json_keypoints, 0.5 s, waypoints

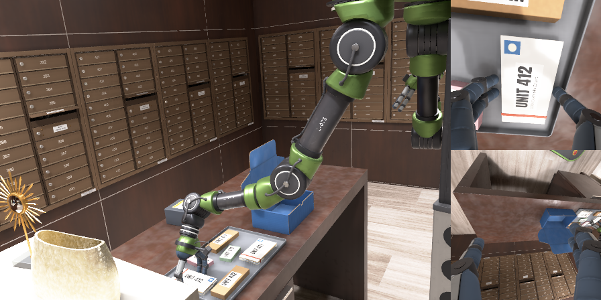R 314 -568 413, 45 34 -83, -46 88 11, 126, tips 0 -75 146, 12 74 147, -12 74 147. L 535 461 21, 0 0 -100, -22 98 0, 82, tips 0 50 146, 12 -49 147, -12 -49 147. Base. Camera -342 1051 723, 72 -65 -26, -69 -72 -10
{"right": {"points": [259.6, -607.9, 511.8, 347.5, -632.1, 404.9, 280.7, -503.1, 420.6], "thumb": [0.0, -74.9, 145.6], "index": [11.5, 73.7, 146.7], "middle": [-11.5, 73.7, 146.7]}, "left": {"points": [535.0, 460.7, 141.0, 523.7, 510.7, 21.1, 545.9, 411.3, 20.8], "thumb": [0.0, 49.7, 145.6], "index": [11.5, -49.2, 147.0], "middle": [-11.5, -49.2, 147.0]}, "base": [0.0, 0.0, 0.000]}

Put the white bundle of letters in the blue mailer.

{"right": {"points": [259.8, -607.5, 511.9, 347.6, -631.8, 405.0, 280.8, -502.8, 420.7], "index": [11.5, 73.6, 146.8], "middle": [-11.5, 73.6, 146.8]}, "left": {"points": [534.9, 461.3, 140.6, 526.0, 500.7, 20.7, 543.5, 422.1, 20.6], "thumb": [0.0, 43.8, 145.6], "index": [11.5, -44.2, 147.0], "middle": [-11.5, -44.2, 147.0]}, "base": [0.3, -0.1, 0.000]}
